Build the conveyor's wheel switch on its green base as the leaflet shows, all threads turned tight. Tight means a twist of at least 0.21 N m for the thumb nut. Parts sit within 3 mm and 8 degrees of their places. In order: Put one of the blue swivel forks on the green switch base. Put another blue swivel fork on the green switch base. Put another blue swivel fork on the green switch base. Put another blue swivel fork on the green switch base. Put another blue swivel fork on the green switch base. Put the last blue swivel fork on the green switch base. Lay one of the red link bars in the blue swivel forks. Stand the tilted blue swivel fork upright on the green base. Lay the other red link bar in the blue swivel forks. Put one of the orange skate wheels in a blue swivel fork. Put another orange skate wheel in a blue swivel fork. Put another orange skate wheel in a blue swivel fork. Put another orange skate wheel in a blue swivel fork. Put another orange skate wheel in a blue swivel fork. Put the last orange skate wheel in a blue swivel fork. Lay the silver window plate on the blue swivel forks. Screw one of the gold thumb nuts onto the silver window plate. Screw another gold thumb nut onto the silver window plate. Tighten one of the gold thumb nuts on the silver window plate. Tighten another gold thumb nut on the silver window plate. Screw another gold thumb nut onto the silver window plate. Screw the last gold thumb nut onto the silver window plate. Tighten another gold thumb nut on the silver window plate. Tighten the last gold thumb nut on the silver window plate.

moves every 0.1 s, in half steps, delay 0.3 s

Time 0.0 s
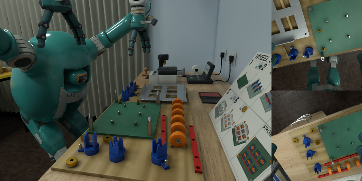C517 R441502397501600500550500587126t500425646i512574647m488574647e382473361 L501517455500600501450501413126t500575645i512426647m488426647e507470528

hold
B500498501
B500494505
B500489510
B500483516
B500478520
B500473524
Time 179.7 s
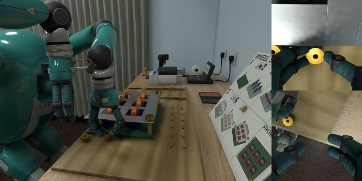C517 R452547361500600500518499402034t500474646i512525646m488525647e395483313 L472570379499600501596501474020t500519645i512482646m488482646e464491451

L500456567500470500500t500486494i500512496m500512496
L501484597500458500500t500485494m500513496
L504496614500450500500t500484493m500513495
L502498620501446503500t500483493i500513495m500514495
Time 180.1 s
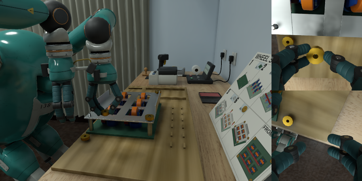C517 R452547361500600500518500402034t500474646i512525646m488525647e395483313 L471553384500600500598500481019t500519645i512482646m488482646e465479460

L499500623501446503500i500514495
L499502623502446501500t500482492m500515494
L501502624502444501500t500481492i500515494m500516494e506484615
L501500624502444501500e510506623
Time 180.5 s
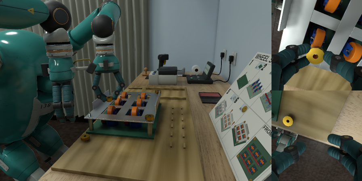C517 R452547361500600500518500402034t500474646i512525646m488525647e395483313 L472552409499600500598501519019t500518645i512482646m488482646e469469484

L501500624502446501500t500480491i500516494m500517494e501510624
L502502622502446501500e492516625
L500506613502450501500e485520615
L501512599502456501500e479516596
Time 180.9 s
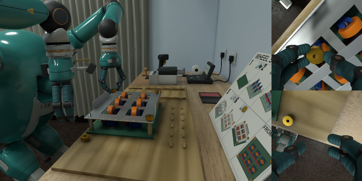C517 R452547361500600500518500402034t500474646i512525646m488525647e395483313 L472552437500600500582500557018t500518645i512483646m488482646e470468510

L501520565502470501500i500515494
L501524532500486500500
L501518511
L501508503502498501500
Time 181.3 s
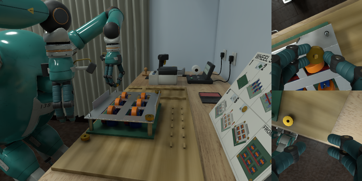C517 R452547361500600500518500402034t500474646i512525646m488525647e395483313 L472554460500600501557500582018t500518645i512483646m488482646e466471531

hold
L500500500t500481492m500516494
hold
hold
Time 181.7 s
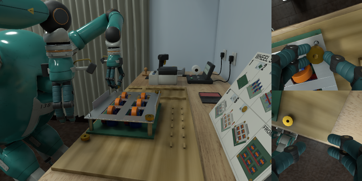C517 R452547361500600500518499402034t500474646i512525646m488525647e395483313 L472557462500600501554499584018t500518645i512483646m488482646e467472531

R500510513500486500500t500498500i500502500m500502500 L497500503498502499500
R501524532500470500500 L492504506496500499500
R503544558500448500500 L492506506496500499500
R505560577500430500500 L492508506496500499500
R505568579501428498500e578498533 L496514505
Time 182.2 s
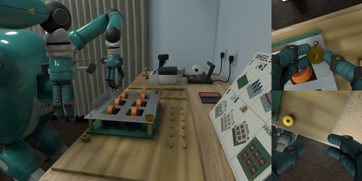C517 R452549363500600499525499403036t500473646i512526646m488526647e398483314 L471558462500600500554500584018t500518645i512483646m488482646e466473533

R503564566501438498500 L499520502
R502550542503460499500 L500514500
R500534519502482501500
R498516506 L500502500
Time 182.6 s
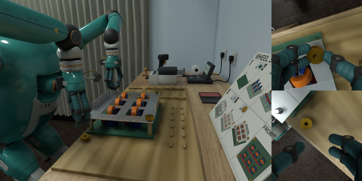C517 R453562378501600499568498426038t500472646i512527646m488527647e414483321 L470560464500600498554501584018t500518645i512483646m488482646e466474534

R500504500
hold
hold
R502510501501504498500
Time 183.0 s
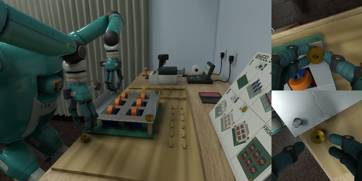C517 R453568382501600499577499436038t500472646i512527646m488527647e417484322 L470561463501600498554501584018t500518645i512483646m488482646e466475534

R502522501501506498500t500505500i500496500m500495500
R500536500502504501500t500511500i500489500m500489500
R500542500t500509498i500494499m500493499
R500532500t500503500i500498500m500497500
